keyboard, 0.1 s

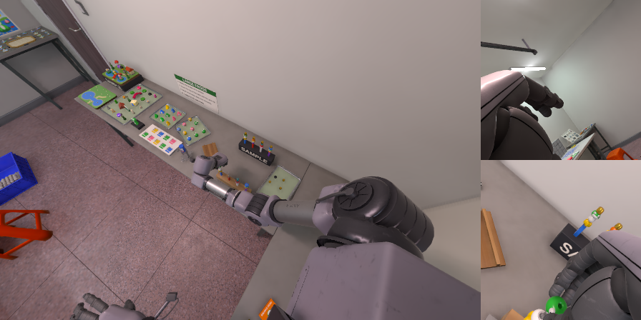R -123 811 431, 0 100 0, 49 0 87, 16, tips 15 31 124, 22 61 126, 5 62 125, -12 43 56, -28 40 51. L -378 599 -125, -77 61 19, 58 79 -19, 96, tips 15 12 123, 26 -105 124, 5 -106 125, -16 -106 122, -40 -102 103. Base. Camera 983, 0 87 50, 100 0 0

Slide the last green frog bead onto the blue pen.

R> d1 f7 s1 x15
